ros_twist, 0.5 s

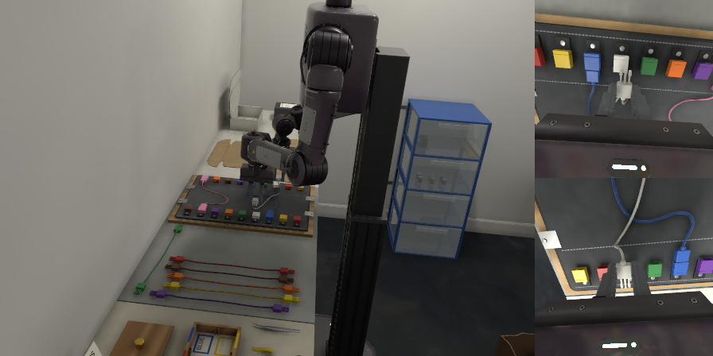R 192 -260 75, 0 0 -100, 100 0 0, 21. L 256 -60 77, 1 1 -100, 100 -1 1, 21. Base. Camera 111 1448 852, 7 -91 -42, -99 -10 6

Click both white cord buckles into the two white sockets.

right_twist: {linear: {x: 0.012, y: 0.043, z: -0.073}, angular: {x: 0.00, y: 0.01, z: 0.00}}
right_gripper: {position: 0.000}
left_twist: {linear: {x: -0.012, y: -0.044, z: -0.075}, angular: {x: 0.00, y: 0.01, z: -0.01}}
left_gripper: {position: 0.000}
cmd_vel: {linear: {x: 0.000, y: 0.000}, angular: {z: 0.000}}
